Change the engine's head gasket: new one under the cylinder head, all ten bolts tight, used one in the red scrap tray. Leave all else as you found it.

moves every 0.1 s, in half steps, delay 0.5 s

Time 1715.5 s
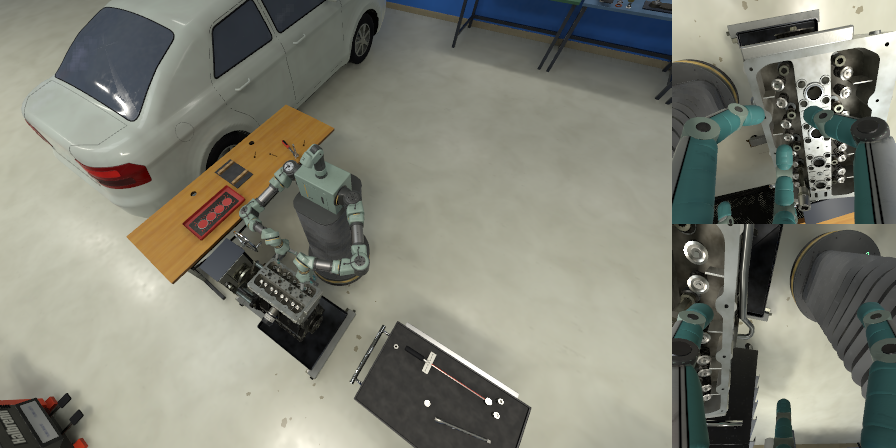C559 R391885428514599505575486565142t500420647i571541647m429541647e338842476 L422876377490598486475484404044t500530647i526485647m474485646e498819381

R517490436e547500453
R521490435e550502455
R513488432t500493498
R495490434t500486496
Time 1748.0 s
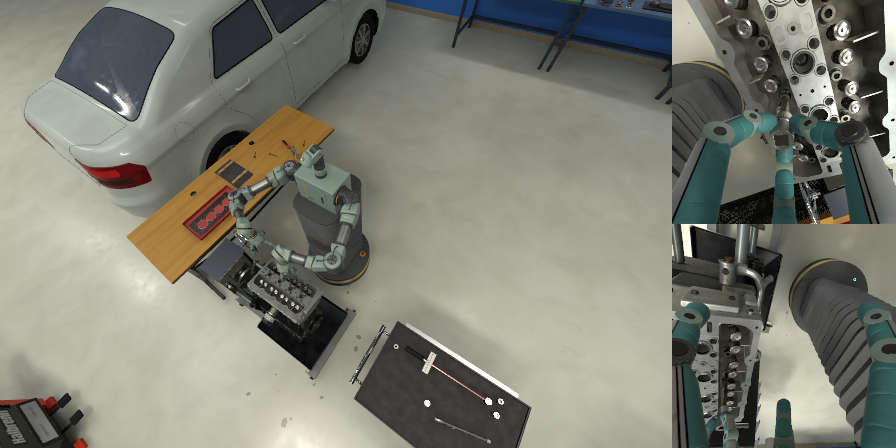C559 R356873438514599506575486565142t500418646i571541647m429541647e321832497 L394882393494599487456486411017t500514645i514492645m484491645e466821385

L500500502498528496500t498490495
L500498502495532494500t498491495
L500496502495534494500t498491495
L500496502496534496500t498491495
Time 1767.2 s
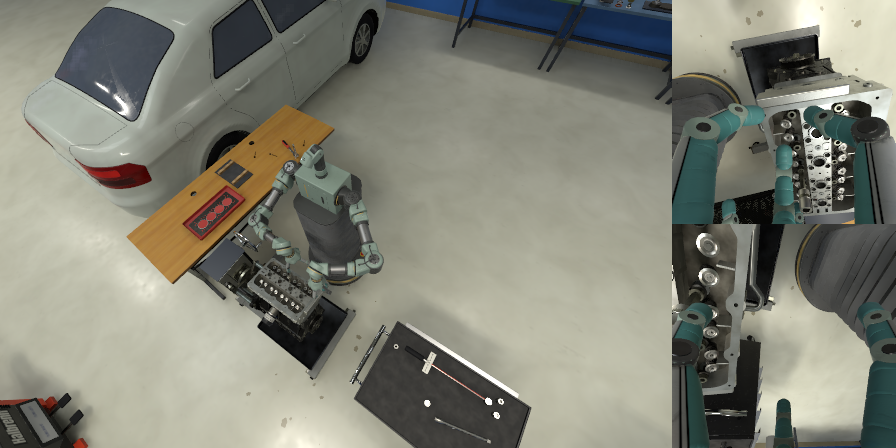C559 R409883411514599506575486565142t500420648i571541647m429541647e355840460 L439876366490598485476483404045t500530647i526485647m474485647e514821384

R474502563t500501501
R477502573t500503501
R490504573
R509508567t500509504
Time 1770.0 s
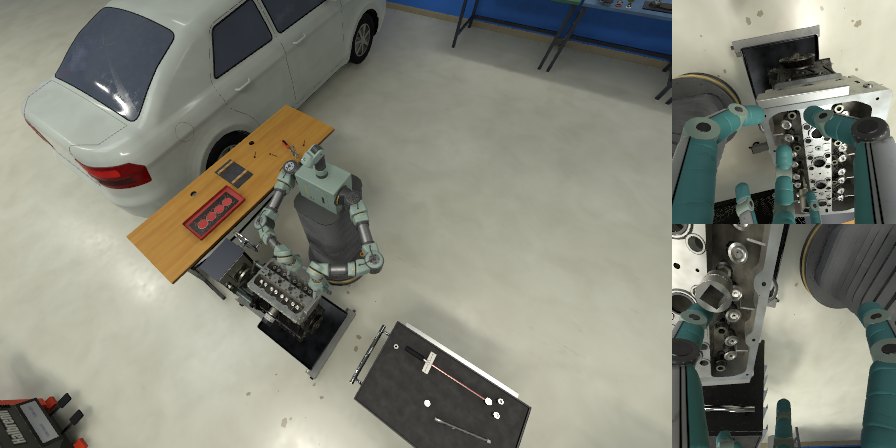C559 R411882400514599507575485564142t500418647i571541647m429541647e365839455 L439876366490598486475483404045t500530647i526485647m474485647e514821384

R514508553t500508504
Rt500502501
Rt500499500
R498498502t500498499
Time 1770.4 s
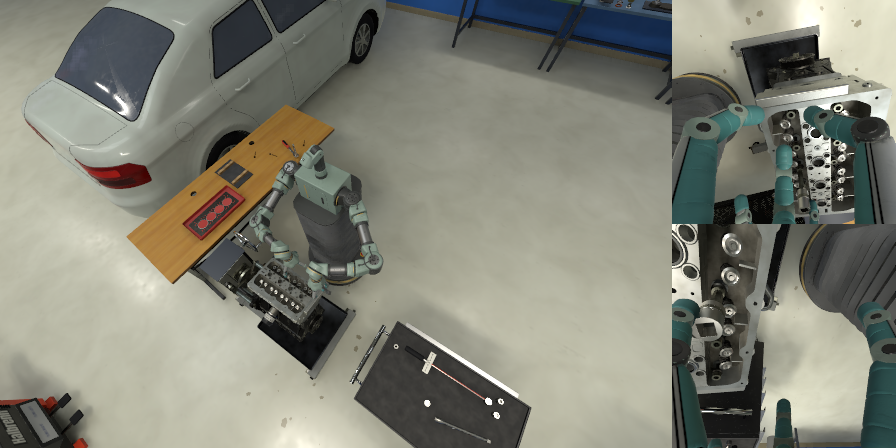C559 R406883409514599505575486565142t500413644i571541647m429541647e355840460 L438876366490598485475483405045t500530647i526485647m474485647e514821383

hold
R500496500
R506490477
R511486451
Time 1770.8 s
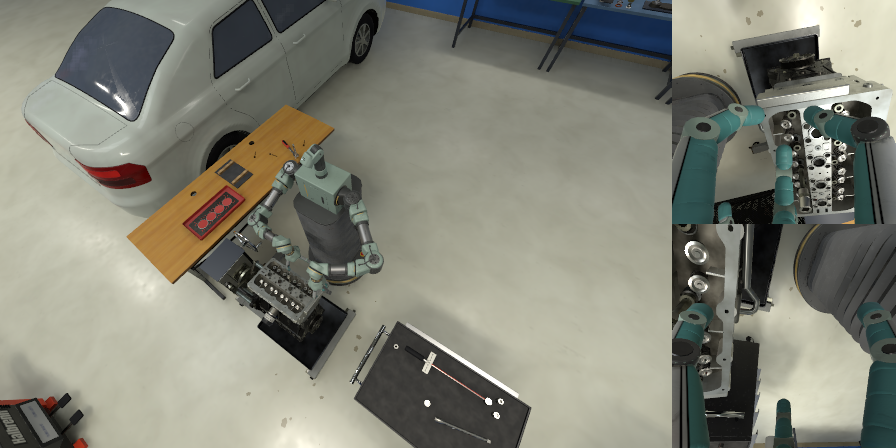C559 R408884416514599505575486565142t500420648i571541647m429541647e353842463 L439876366490598485476483404045t500530647i526485647m474485647e514821384

R519484436
R522488437
R513488434t500493498
R495490434t500487495
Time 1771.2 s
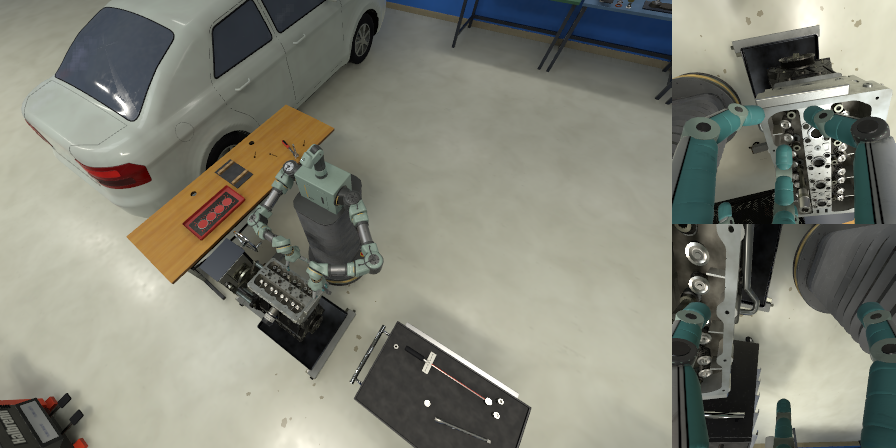C559 R407884415514599506575486565142t500418647i571541647m429541647e353842462 L438876366490598485475483405045t500530647i526485647m474485647e514821383

R479496476t500486495
R477500529t500496498
R475502565t500501501
R477502573t500503501
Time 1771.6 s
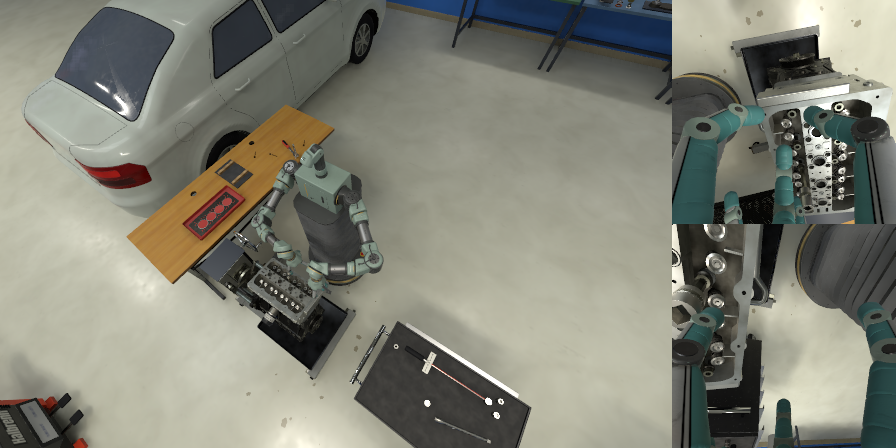C559 R411882406515599506575485564141t500429650i571541647m429541647e360840457 L439876366490598485475483405045t500530647i526485647m474485647e514821384

R492504573e457518531
R509508567t500509503e470522525
R519504524t500507503
R517496474t500501501
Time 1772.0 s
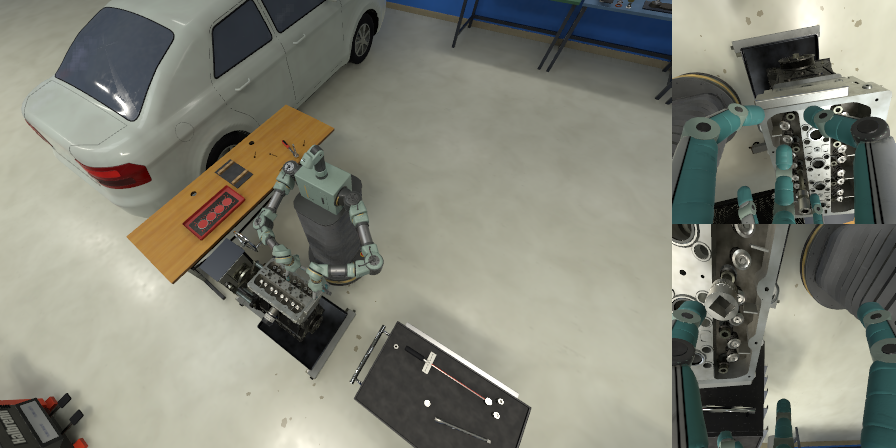C559 R408882402514599506575486565142t500415646i571541647m429541647e363839455 L438877365490598486475484404045t500530647i526485647m474485647e514821383

R518492442t500499500
R519490436
R511488434t500494498
R495488436t500488496
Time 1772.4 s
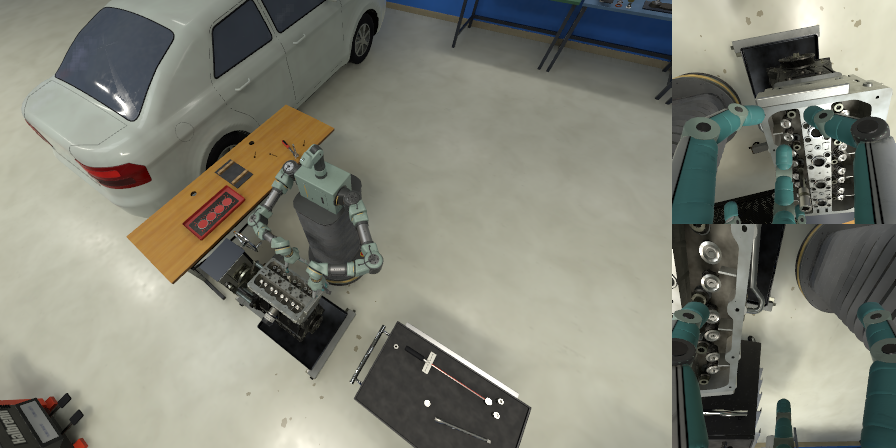C559 R407883414514599505575486565142t500418647i571541647m429541647e354841461 L438876366490598485475483405045t500530647i526485647m474485647e514821384

R482496478t500487495
R479500530t500496498
R475504565t500501500
R475502573
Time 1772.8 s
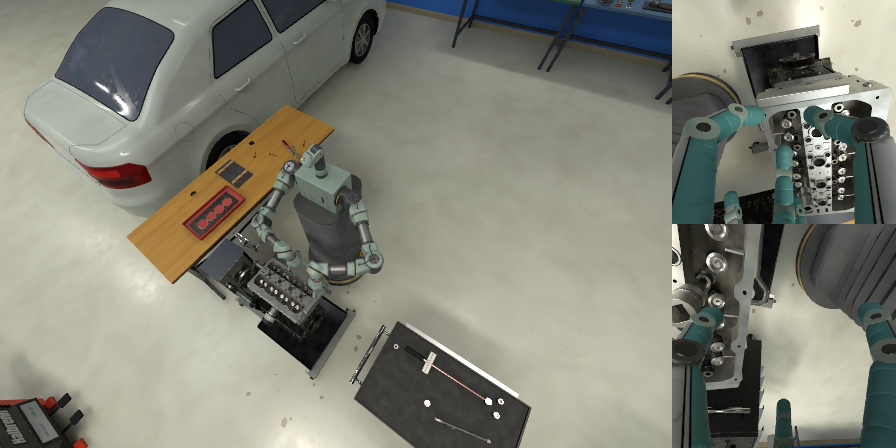C559 R411882406514599506575485564141t500428650i571541647m429541647e360841457 L439876366490598485475483405045t500530647i526485647m474485647e514821384

R489506571t500505502e457520533
R509508567t500509504
R519504524t500508503
R519494474t500502501
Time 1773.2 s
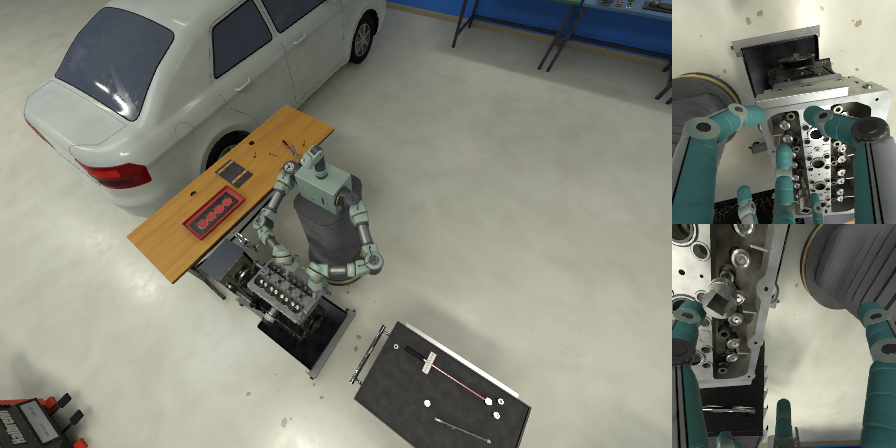C559 R409882402514599506575486565142t500415646i571541647m429541647e363839455 L438877365490598486475484404045t500530647i526485647m474485647e514821383

R520490442t500499500
R519490436
R509488433
R493490436t500487495
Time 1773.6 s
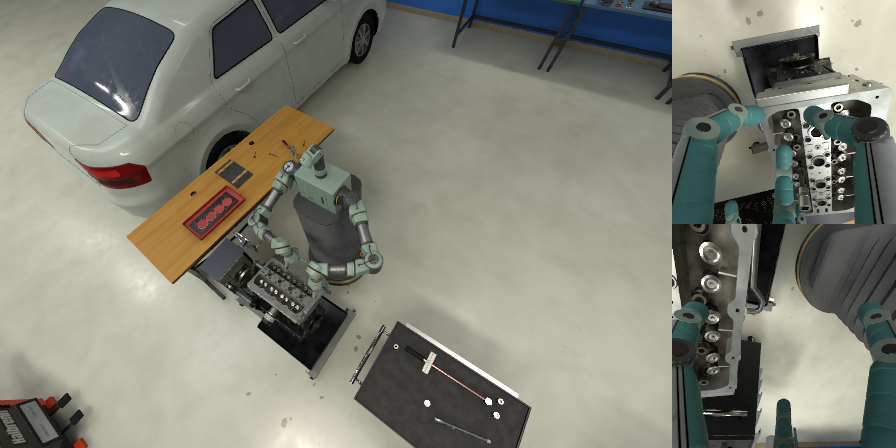C559 R407884414514599505575486565142t500418647i571541647m429541647e354842461 L438876366490598485475483405045t500530647i526485647m474485647e514821383

R480496478t500487495
R479500530t500496498
R475502565t500501500
R477502573e447522536
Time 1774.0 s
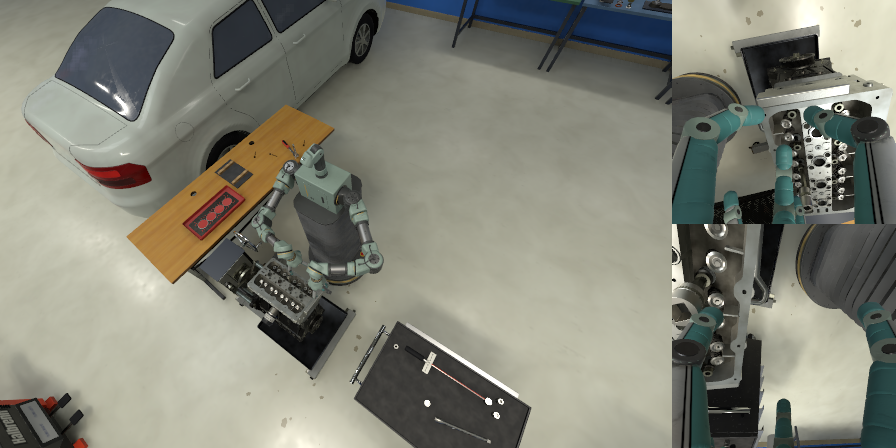C559 R412882404514599506575485564142t500427650i571541647m429541647e363840456 L439876366490598485475483405045t500530647i526485647m474485647e514821384

R491506571t500505502
R509508567t500509504
R516502522t500508504
R517496474t500501501
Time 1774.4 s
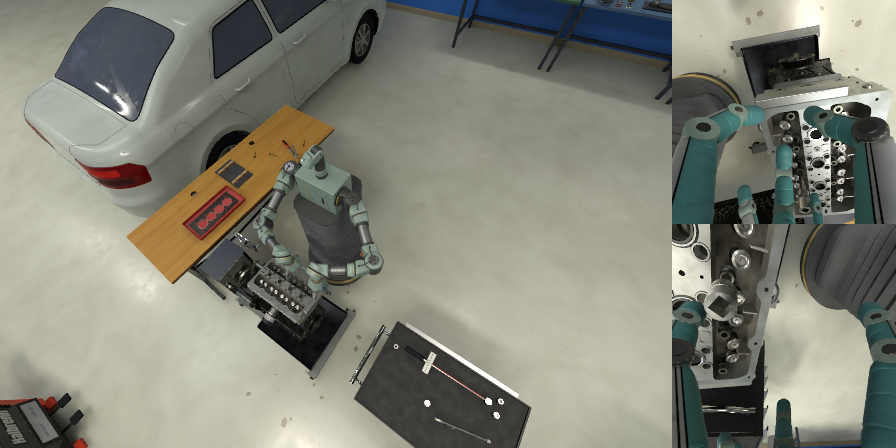C559 R408883404513599506575486565142t500414645i571541647m429541647e360840457 L438876365490598486475484404045t500530647i526485647m474485647e514821383

R520492442
R522490437t500498499
R509488435
R493488436t500488496
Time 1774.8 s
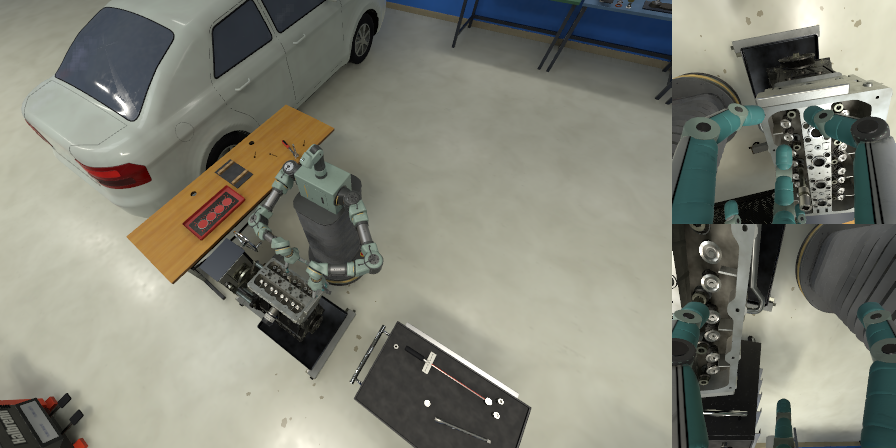C559 R407884414514599505575486565142t500419647i571541647m429541647e354842462 L439876366490598485475483405045t500530647i526485647m474485647e514821384

R480494478t500488495
R479500530t500497498
R475502565t500501500
R475502573
